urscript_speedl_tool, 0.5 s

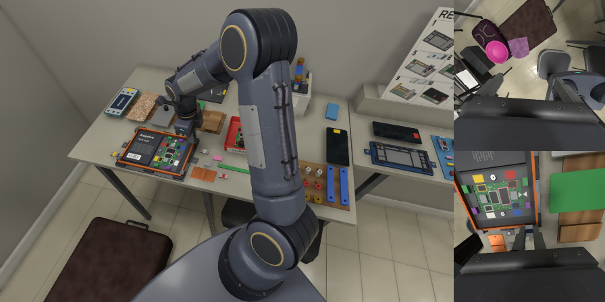R -121 618 481, 0 100 0, 26 0 96, 15. L -507 309 -65, 0 100 0, 81 0 59, 110. Base. Head -36 56. Camera 674, 0 83 56, 100 0 0

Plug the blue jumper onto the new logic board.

speedl(in_tool([0.068, -0.044, 0.039, 0.00, 0.00, -0.02]), a=5) # right
rq_move(255) # right
speedl(in_tool([0.001, -0.001, 0.000, 0.00, 0.00, 0.00]), a=5) # left
rq_move(0) # left
set_base([0.000, 0.000, 0.000])
set_head([0.00, 0.00])
